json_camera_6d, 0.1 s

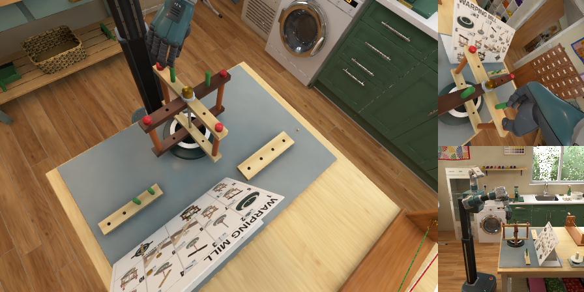R -120 -231 559, -28 35 89, -35 83 -43, 26, tips 15 26 125, 20 64 124, 4 69 126, -13 69 122, -28 71 109. Base. Camera 726, 9 -41 -91
{"arm": {"position": [-0.120, -0.231, 0.559], "rotation": [0.892, 0.438, 0.109, -0.354, 0.829, -0.433], "gripper": 0.026, "thumb": [0.015, 0.026, 0.125], "index": [0.020, 0.064, 0.124], "middle": [0.004, 0.069, 0.126], "ring": [-0.013, 0.069, 0.122], "little": [-0.028, 0.071, 0.109]}, "base": [0.000, 0.000, 0.000]}

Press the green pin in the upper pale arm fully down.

{"arm": {"position": [-0.123, -0.227, 0.570], "rotation": [0.891, 0.438, 0.117, -0.355, 0.835, -0.419], "gripper": 0.030, "thumb": [0.015, 0.025, 0.124], "index": [0.022, 0.073, 0.127], "middle": [0.004, 0.069, 0.126], "ring": [-0.013, 0.070, 0.122], "little": [-0.028, 0.071, 0.109]}, "base": [0.000, 0.000, 0.000]}
